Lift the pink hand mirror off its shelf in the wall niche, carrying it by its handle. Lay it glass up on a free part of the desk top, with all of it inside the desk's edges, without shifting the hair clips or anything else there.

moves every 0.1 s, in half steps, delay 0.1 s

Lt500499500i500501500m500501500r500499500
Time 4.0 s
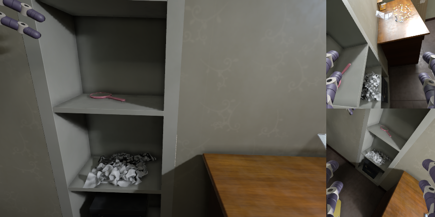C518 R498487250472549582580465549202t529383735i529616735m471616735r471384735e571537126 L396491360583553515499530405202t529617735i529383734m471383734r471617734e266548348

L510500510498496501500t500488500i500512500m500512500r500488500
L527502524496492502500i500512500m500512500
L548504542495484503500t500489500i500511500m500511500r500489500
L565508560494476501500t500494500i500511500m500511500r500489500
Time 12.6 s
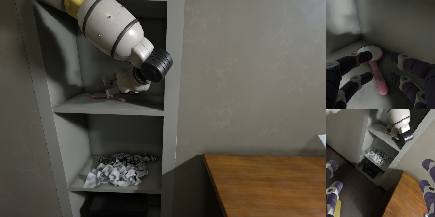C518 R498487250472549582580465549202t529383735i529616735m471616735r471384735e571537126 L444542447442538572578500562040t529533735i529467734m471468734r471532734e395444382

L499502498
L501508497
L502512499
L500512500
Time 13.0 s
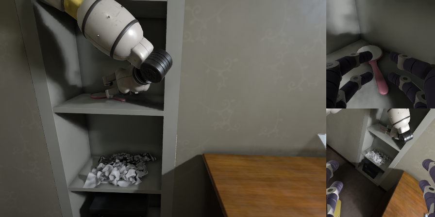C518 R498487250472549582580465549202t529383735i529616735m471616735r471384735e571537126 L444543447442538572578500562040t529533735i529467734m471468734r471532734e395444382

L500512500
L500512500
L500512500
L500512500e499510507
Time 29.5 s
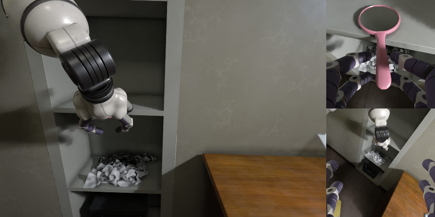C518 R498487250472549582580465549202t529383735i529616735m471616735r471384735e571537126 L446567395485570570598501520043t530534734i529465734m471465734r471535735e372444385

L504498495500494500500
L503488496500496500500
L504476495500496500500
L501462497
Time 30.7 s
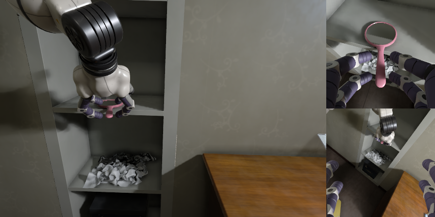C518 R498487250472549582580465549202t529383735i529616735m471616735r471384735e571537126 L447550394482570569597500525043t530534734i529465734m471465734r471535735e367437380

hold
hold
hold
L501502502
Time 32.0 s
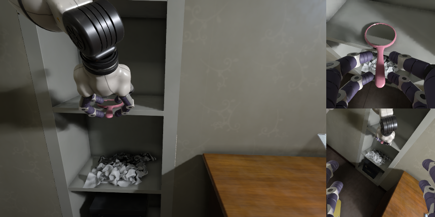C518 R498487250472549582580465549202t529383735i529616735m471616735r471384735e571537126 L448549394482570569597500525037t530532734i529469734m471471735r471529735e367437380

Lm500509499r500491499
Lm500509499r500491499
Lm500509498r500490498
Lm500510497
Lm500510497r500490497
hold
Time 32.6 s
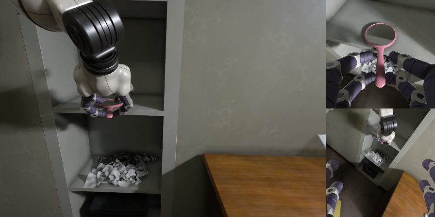C518 R498487250472549582580465549202t529383735i529616735m471616735r471384735e571537126 L448549394482570569597500525037t530532734i529469734m471476735r471523735e367437380

hold
Le503492494
Le506474478
L500500500e510458465
Le510454460
hold
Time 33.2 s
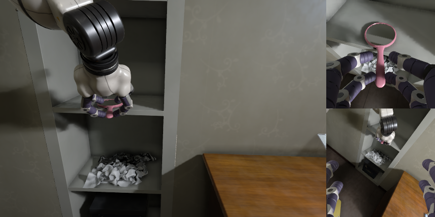C518 R498487250472549582580465549202t529383735i529616735m471616735r471384735e571537126 L447549394482570569597501525037t530532734i529469734m471476735r471523735e369432376

Le500486488
L500500500499500498500
L500500500
hold
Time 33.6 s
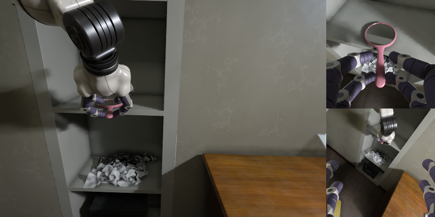C518 R498487250472549582580465549202t529383735i529616735m471616735r471384735e571537126 L447549394482570569597500525037t530532734i529469734m471476735r471523735e370428372

hold
L498500496500504500500e489512509
L493500492500506500500e477522520
L490504485496508497500e464532526
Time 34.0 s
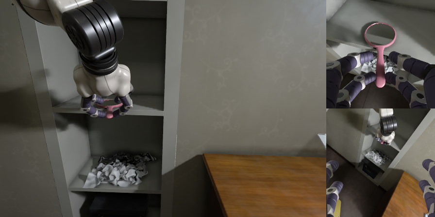C518 R498487250472549582580465549202t529383735i529616735m471616735r471384735e571537126 L447549393483570569597500524037t530532734i529469734m471476735r471523735e369429373

L489510481494510497500e459536529
L491526489493508492500e461542533
L494546501493506488500e459548534
L493558513494504485500e456556536
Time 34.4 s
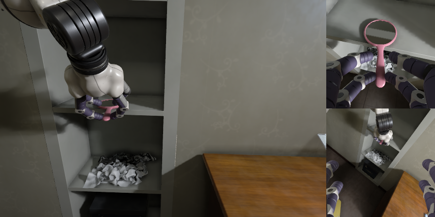C518 R498487250471549582580465549202t529383735i529616735m471616735r471384735e571537126 L446551390489572568598498518037t530532734i529469734m471476735r471523735e361436379

L494556517494506485500
L496546518495506487500
L497540520494508489500
L499530519496506493500
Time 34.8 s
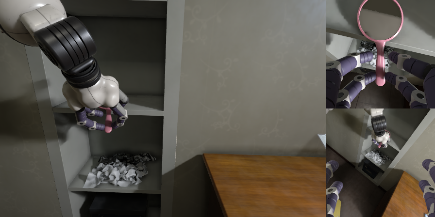C518 R498487250472549582580465549202t529383735i529616735m471616735r471384735e571538126 L445563393499576565598488515037t530532734i529469734m471476735r471523735e351447386

L497522515497506495500
L499510510
hold
hold
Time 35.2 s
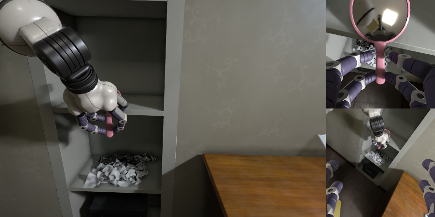C518 R498487250472549582580465549202t529383735i529616735m471616735r471384735e571537126 L445568396505577563598485511037t530532734i529469734m471476735r471523735e343456389

hold
Lt500490501i500506501
L500500500499500498500t500491502i500507500
Lt500490501i500508500
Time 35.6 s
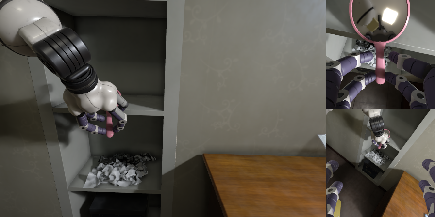C518 R498487250472549582580465549202t529383735i529616735m471616735r471384735e571537126 L445568396505577563598485511030t530527735i529471735m471476735r471523735e343456389

Lt500491499i500509498
Li500509498
Lt500494499i500510498
Lt499491498
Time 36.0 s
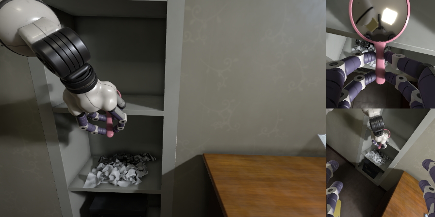C518 R498487250472549582580465549202t529383735i529616735m471616735r471384735e571537126 L445567396505577563598484511016t530519735i529477734m471476735r471523735e343456389

hold
Lt500496498
Lt500494497
Lt501492495
Lt500488494
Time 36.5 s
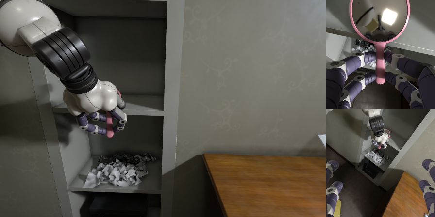C518 R498487250472549582580465549202t529383735i529616735m471616735r471384735e571537126 L445567396505577563598484511015t529519736i529478735m471476735r471523735e343456389

Lt500486494
L500498500t500484494
L499494498
L499492498
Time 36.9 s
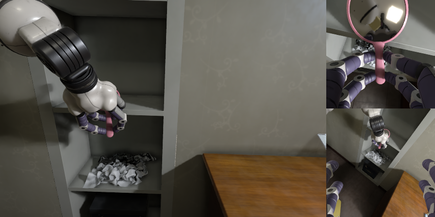C518 R498487250472549582580465549202t529383735i529616735m471616735r471384735e571537126 L445567396505577563598484511014t530515734i529475736m471475736r471523735e343456389

L501492497
hold
hold
hold
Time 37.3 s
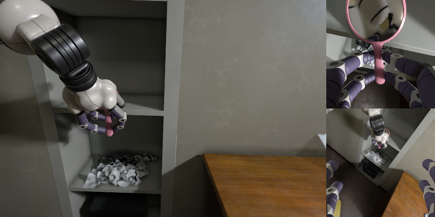C518 R498487250472549582580465549202t529383735i529616735m471616735r471384735e571537126 L445566396505578563598484511014t530514734i529474736m471475736r471522735e342456389

L498494496502500504500
L499488494503500505500
L502482492505498504500
L503482494505498504500
L500490496
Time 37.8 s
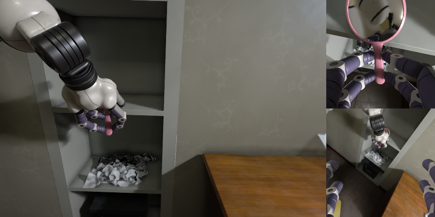C518 R498487250472549582580465549202t529383735i529616735m471616735r471384735e571537126 L445564395504577564598486511014t530514734i529474736m471475736r471522735e345452388

hold
hold
hold
L505492493505500504500
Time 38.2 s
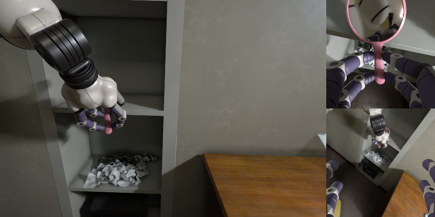C518 R498487250472549582580465549202t529383735i529616735m471616735r471384735e571537126 L445563394502576565599487512014t530514734i529474736m471475736r471522735e347450387

L511488483508500507500
L527486474510502510500
L541490471510504510500
L559496470511508512500e620460477
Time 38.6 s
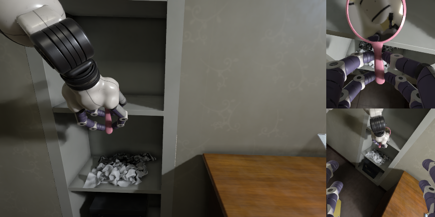C518 R498487250472549582580465549202t529383735i529616735m471616735r471384735e571537126 L447561391500573568599491510014t530514734i529474736m471475736r471522735e357444384

L571502468511516512500e613494495
L584510465509524511500e600524511
L589516467506530511500e582534516
L586520466504536507500e559536516
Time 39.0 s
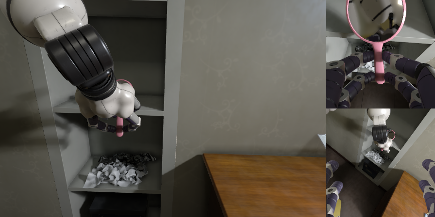C518 R498487250472549582580465549202t529383735i529616735m471616735r471384735e571537126 L462561385500567574600499500014t530514734i529474736m471475736r471522735e381440382

L577522467503540505500e531544524
L565520469499540503500e509538525
L559522470496540502500e496526518
L556520469496540502500e489516513
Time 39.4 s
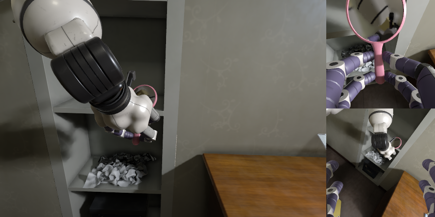C518 R498487250472549582580465549202t529383735i529616735m471616735r471384735e571537126 L480566377517567573596506473014t530514734i529474736m471474736r471522735e393448385

L551522468496540502500
L548522471494540501500
L544524471492540502500
L544522471492540502500
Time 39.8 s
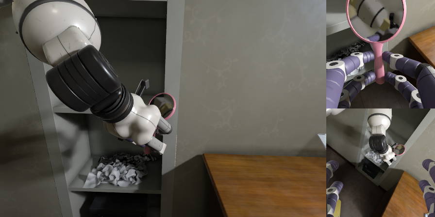C518 R498487250472549582580465549202t529383735i529616735m471616735r471384735e571537126 L490571371531569566587508451014t530514734i529474736m471474736r471521735e393450386

L542522472493540504500
L540524473491538505500
L540526473491538505500
L541528475489538506500
